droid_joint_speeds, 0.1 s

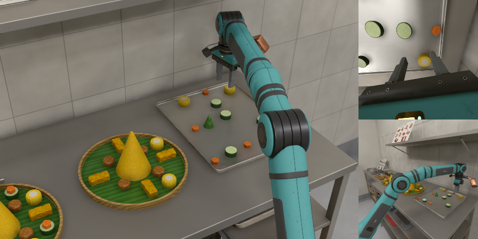R joints 11 34 55 0 91 63, 959 -179 77, -1 0 -100, 96 27 0, 54. Base. Camera -423 566 1023, 75 -31 -58, -37 -93 2

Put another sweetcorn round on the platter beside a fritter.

[0.04, 0.09, -0.05, -0.02, -0.04, 0.01, 0.51, 0.000, 0.000, 0.00]
